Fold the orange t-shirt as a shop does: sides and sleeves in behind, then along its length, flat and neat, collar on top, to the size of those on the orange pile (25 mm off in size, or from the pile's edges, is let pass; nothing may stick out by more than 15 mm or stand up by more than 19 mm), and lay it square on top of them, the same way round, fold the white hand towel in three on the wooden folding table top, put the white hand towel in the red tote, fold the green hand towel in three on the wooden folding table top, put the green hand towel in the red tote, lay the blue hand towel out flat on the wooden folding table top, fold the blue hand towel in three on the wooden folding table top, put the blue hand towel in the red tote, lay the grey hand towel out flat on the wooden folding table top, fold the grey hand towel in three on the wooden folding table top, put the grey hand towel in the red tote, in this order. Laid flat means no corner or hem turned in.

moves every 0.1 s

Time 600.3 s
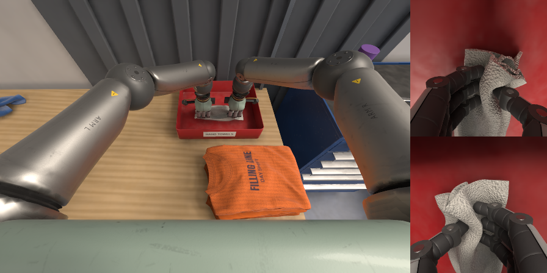C558 R537665391500598520501520402013t500479644i523503646m500509646r477503646e571556321 L498665390500598520499480598013t500526644i523499646m500496647r477499646e459562319 E500557

R500499500 L499499499
R501498502501499499500 L499498501501500501500
R501497504502499499500 L498497503
R500497506502500500500 L498497505502500500500
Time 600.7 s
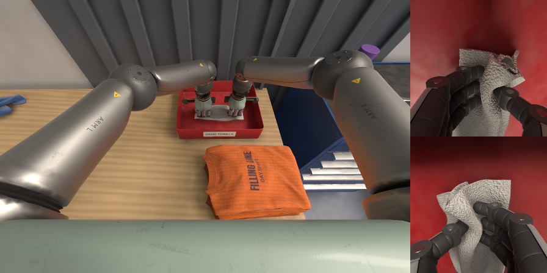C558 R537664392500598521502521402013t500479644i523502646m500509646r477503646e570556321 L498664392500598521499479598013t500526644i523499646m500496647r477499646e461562319 E500557

R500498507502500500500 L499497506
R499498507502500500500 L499498507501500500500
R499498508 L499499507
R500498508502500500500 L498499506502500501500
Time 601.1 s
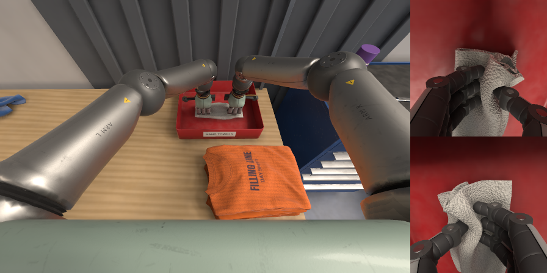C558 R537664396500597523502523403013t500479644i523502646m500509646r477503646e568557321 L498664396500597523499477597013t500526644i523499646m500496647r477499646e465565317 E500557

R500498505 L498498504
R500498503 L498498502
L499498500
hold
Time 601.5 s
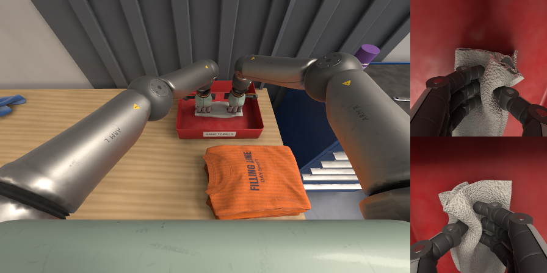C558 R537664398500597524502524403013t500479644i523502646m500509646r477503646e567558321 L498664398499597524499476597013t500526644i523499646m500496647r477499646e469567315 E500557

R500499499
hold
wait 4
R500498498
hold
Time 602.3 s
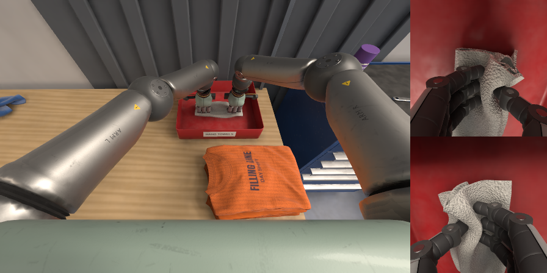C558 R537664398500597524502524403013t500479644i523502646m500509646r477503646e567558321 L498664398499597524499476597013t500526644i523499646m500496647r477499646e469567315 E500557

hold
R500499498
R500499497 L498498495
R501499495 L499498493 B503501500
